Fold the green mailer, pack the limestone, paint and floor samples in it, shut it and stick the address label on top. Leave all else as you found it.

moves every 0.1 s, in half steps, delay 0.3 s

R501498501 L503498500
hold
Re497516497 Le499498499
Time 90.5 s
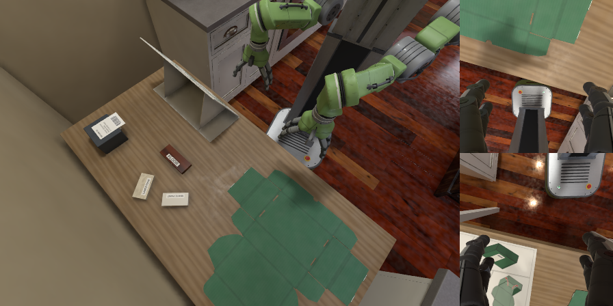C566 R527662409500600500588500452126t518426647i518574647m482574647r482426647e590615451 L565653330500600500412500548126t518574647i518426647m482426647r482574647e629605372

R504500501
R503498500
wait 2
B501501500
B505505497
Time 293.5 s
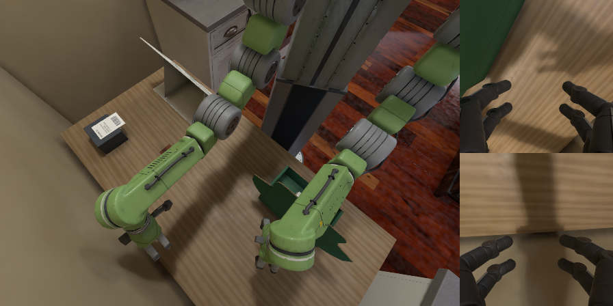C566 R446666255495598480572489432061t518461639i518538640m482538639r482461640e496615329 L531665251500600500478500402071t519544646i518457646m482456646r482543646e585609307

hold
hold
hold
hold
hold
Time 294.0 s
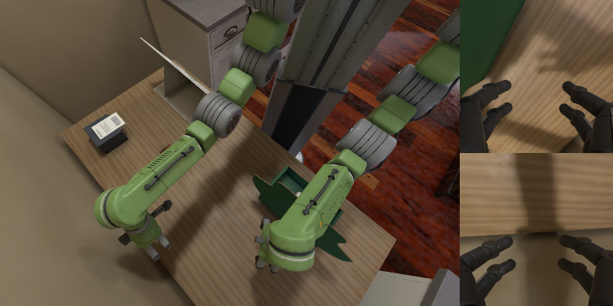C566 R446666255495598480572490432061t518461639i518538640m482538639r482461640e496613330 L531665251500600500479500402071t519544646i518457646m482456646r482543646e584609307

hold
R504470502
R504444502
R501434502
R501440502
R503462501
R503486501
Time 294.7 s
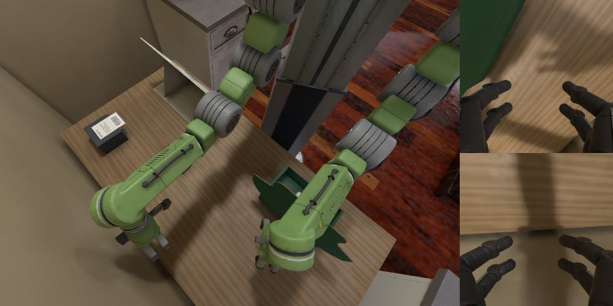C566 R446660255495598479572489431061t518461639i518538640m482538639r482461640e496612329 L531665251500600500479500402071t519544646i518457646m482456646r482543646e585609307

hold
hold
hold
hold
R504494502
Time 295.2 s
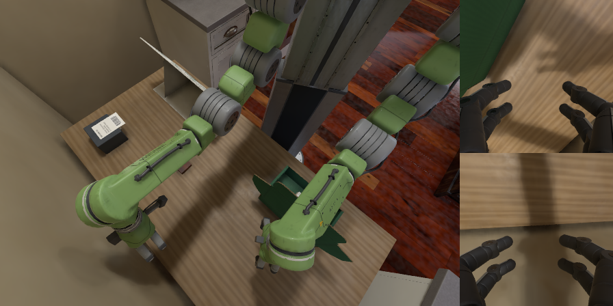C566 R446652255495598480572490431061t518461639i518538640m482538639r482461640e495608328 L531665251500600500479500402071t519544646i518457646m482456646r482543646e584609307

R504494502
R504496502
hold
hold
B499498497
B496492487
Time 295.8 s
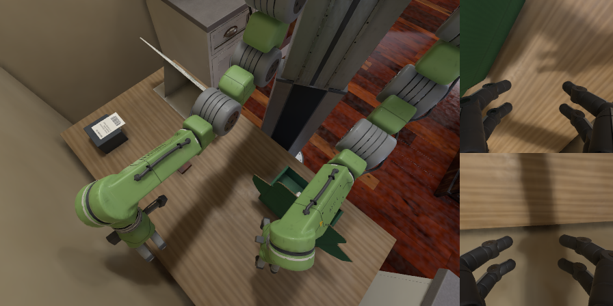C566 R447652255495598480572490432061t518461639i518538640m482538639r482461640e495608328 L531665251500600500479500402071t519544646i518457646m482456646r482543646e585609307

B491484472
B486475458
B481468447
B478463438
B476460431
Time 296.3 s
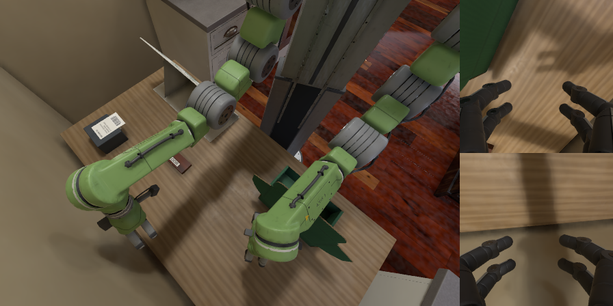C566 R440652262493598480569490428061t518461639i518538640m482538639r482461640e490608335 L524665255500600501475500403071t519544646i518457646m482456646r482543646e579610310

B475458428
B474458428
B476461432
B478465439
B482470448
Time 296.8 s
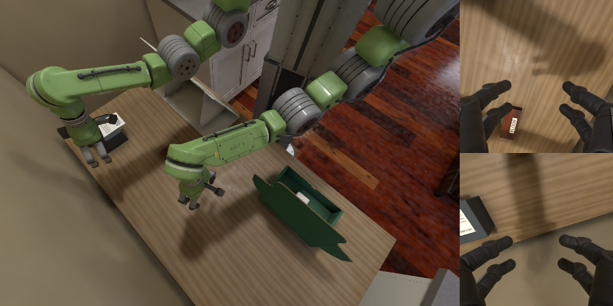C566 R399652318490598482550489414061t518461639i518538640m482538639r482461640e467608375 L479665291501600500452500412071t519544646i518457646m482456646r482543646e547610330

B486476459
B491484472
B496492487
hold
hold
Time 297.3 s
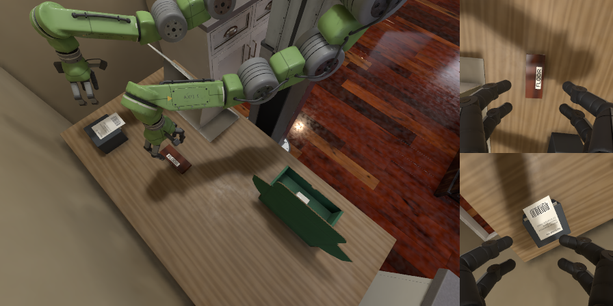C566 R376652378486598484530489405061t518461639i518538640m482538639r482461640e455608415 L448665333501600499434500425071t519544646i518457646m482456646r482543646e523610353

hold
hold
hold
hold
hold
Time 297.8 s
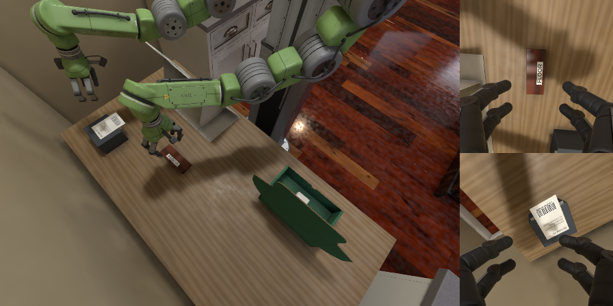C566 R376652379485598485528490405061t518461639i518538640m482538639r482461640e454608419 L447665334500600500433500426071t519544646i518457646m482456646r482543646e521610356

hold
hold
L504520497
L504544500
R503498504 L504562500
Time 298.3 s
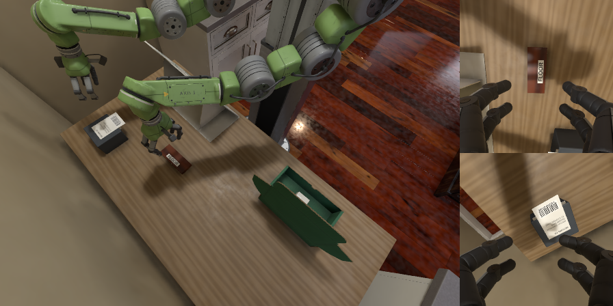C566 R375652380485598485528489405061t518461639i518538640m482538639r482461640e454608419 L447665335500600500433500426071t519544646i518457646m482456646r482543646e521609356

L504570500
L505564498
L505552498
L504528497
L503508499
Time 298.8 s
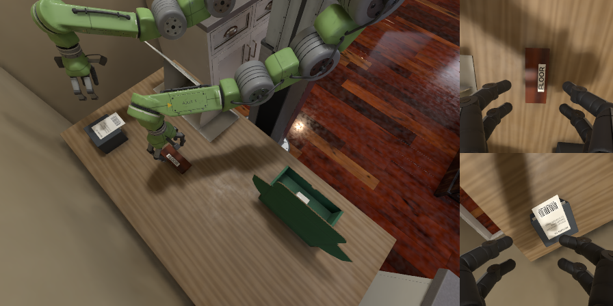C566 R375652380485598485528489405061t518461639i518538640m482538639r482461640e454608419 L447679334501600500433501426071t519544646i518457646m482456646r482543646e521613356

hold
hold
hold
hold
L502526501501500503500
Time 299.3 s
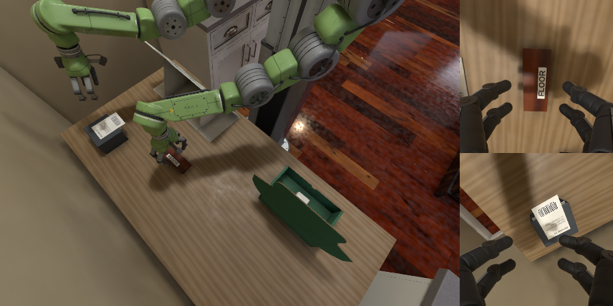C566 R375652380485598485528490405061t518461639i518538640m482538639r482461640e454608419 L447685334500600500433500426071t519544646i518457646m482456646r482543646e521615356

L502554501
L504560502
L504550502
L504542502
L502532501
L504516502
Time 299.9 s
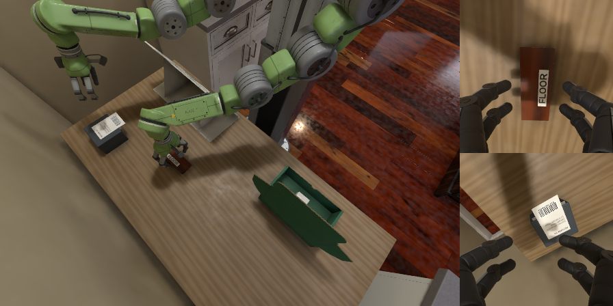C566 R375652380485598485528490405061t518461639i518538640m482538639r482461640e454608419 L447694334500600500433500426071t519544646i518457646m482456646r482543646e520616356

L504504500
hold
hold
L502500501t500497496i500502496m500503496r500498496
L502502501t500495493i500505493m500505493r500495493
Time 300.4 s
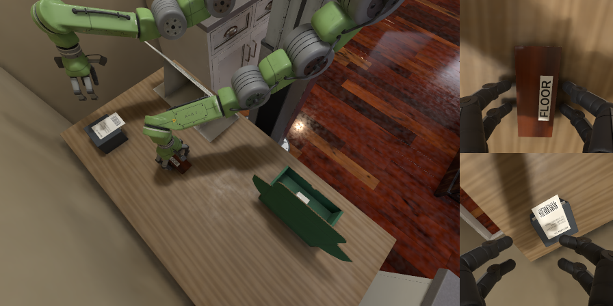C566 R375652380485598485528489405061t518461639i518538640m482538639r482461640e454608419 L447701335500600500433500426071t519544646i518457646m482456646r482543646e519617355

L504504500t500495493i500504493m500505493r500496493
L504506500t500496494i500504493m500504493r500496493
L504506500t500497496i500504493m500504493r500496493
L502504501t500497497i500505493m500504493r500496493
Li500505495m500505495r500495495
L503500499t500498497i500501500m500500501r500500501
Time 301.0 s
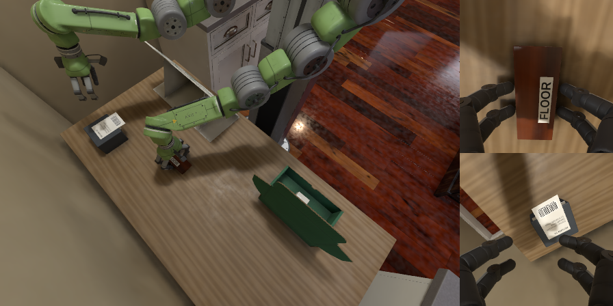C566 R375652380485598485528489405061t518461639i518538640m482538639r482461640e454608419 L447703335499600500433500426059t519538638i518463638m482463638r482537638e518617355

Lt500497502i500504500m500504500r500495500
L504496500t500494503i500511498m500512498r500488498
L504492502t500489501i500518494m500519493r500481493
L504486502t500488498i500518494m500519493r500481493
L504468500m500517494
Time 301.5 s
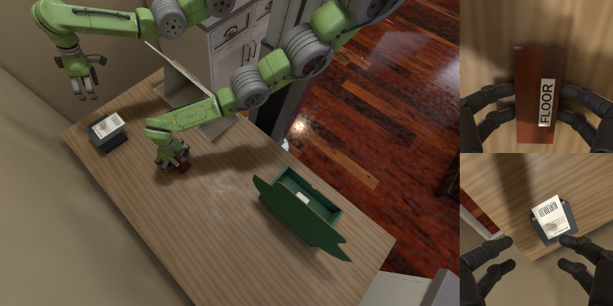C566 R375652380485598485528490405061t518461639i518538640m482538639r482461640e454608419 L447704334499600500433500426053t519535634i518466633m482466633r482535633e518616355

L504446500i500516495
L503428499
L504426500m500516495
L504452500
L502482501
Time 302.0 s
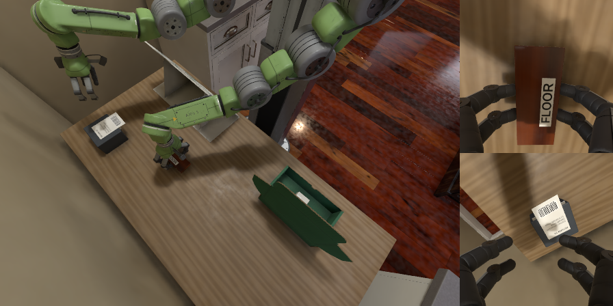C566 R375652380485598485528489405061t518461639i518538640m482538639r482461640e454608419 L447699335499600500433499426049t519534638i518469633m482468632r482534633e520617356

hold
hold
L522476498496500503500
L545448497492500507500t499487496
L564430495490502510500
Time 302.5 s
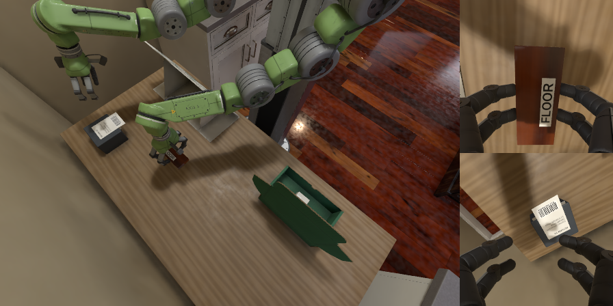C566 R375652380485598485528489405061t518461639i518538640m482538639r482461640e454608419 L447687335499600500433500426049t519534638i518469633m482468632r482534633e521616356

L572418493487502511500
L574414494487500511500
L572414493487500511500
L573414491487502511500
L573414491487502511500e563502518
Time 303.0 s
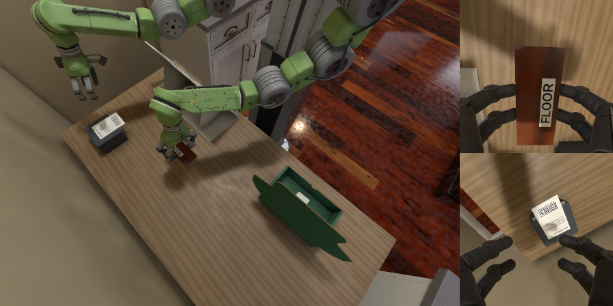C566 R375652380485598485528489405061t518461639i518538640m482538639r482461640e454608419 L456676333493600494432490427049t518534638i518469633m482468632r482533633e537621360

L574414492487500511500e557502517
L574412492486500509500
L575412495488500510500
L574414496489500512500
L572414497489500512500t500487495i500515495m500516496
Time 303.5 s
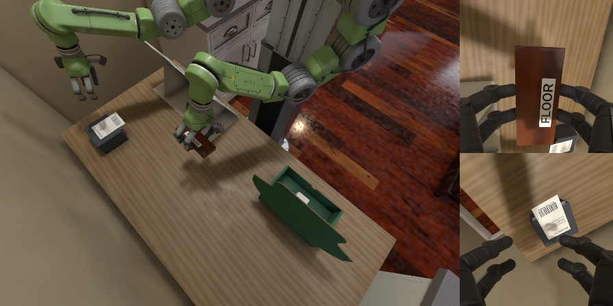C566 R375652380486598485528489405061t518461639i518538640m482538639r482461640e454608419 L477650331479596480435471430049t518534638i518469633m482468632r482533633e557623366

L568414495487500511500
L558424497488498510500
L547438498489498508500e528480511
L526464498e517486507
Le504494502
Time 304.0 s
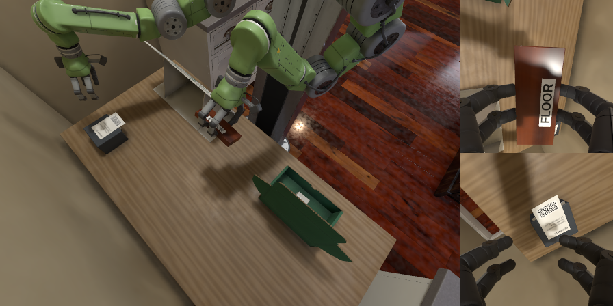C566 R376652380485598485528489405061t518461639i518538640m482538639r482461640e454608419 L496626329467589469439455435049t518534637i518468633m482468633r482533633e571619370

hold
L502498501
hold
hold
B499504500
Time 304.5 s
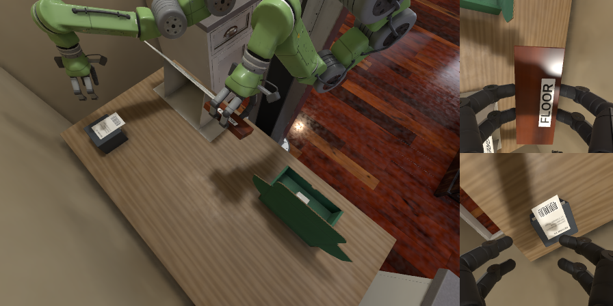C566 R375652380485598485528490405061t518461639i518538640m482538639r482461640e454608419 L502618329464587465441450437049t518533637i518468633m482468633r482533633e575617372

B496512500
B493522500
B490530500
B488538500
B486545500
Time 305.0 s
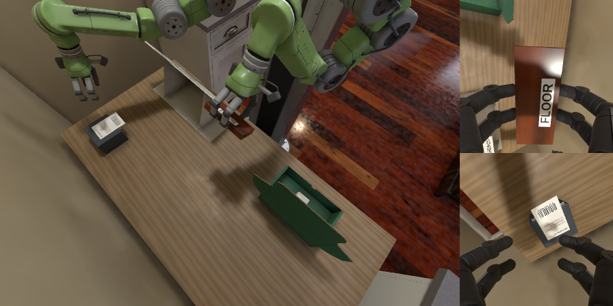C566 R377653380486598485528489405061t518461639i518538640m482538639r482461640e456608418 L502618328465587465441450437049t518533637i518468633m482468633r482533633e577617371

B484551499
Li499516496m499516496r499482494 B482556499
B481560500
B480562500
B480564500
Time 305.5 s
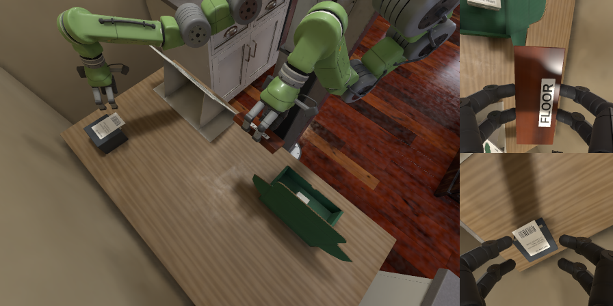C566 R398652369485598485528490405061t518461639i518538640m482538639r482461640e477608408 L524618318465587465441450437049t518533637i518468633m482468633r482533633e598617361

Li499517495m499517495r499483494 B479566500
B479565500
B480563499
B482560499
B483556500
